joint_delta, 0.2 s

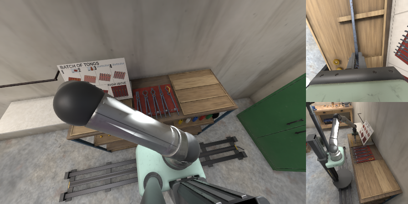R joints -72 44 -28 97 27 46 124, 382 426 37, 0 -1 -100, 100 -6 0, 9. Torso joints 508. Base. Camera 0 137 685, 52 -10 -85, -19 -98 0

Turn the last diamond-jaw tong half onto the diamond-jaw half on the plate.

R497488495501494510503491
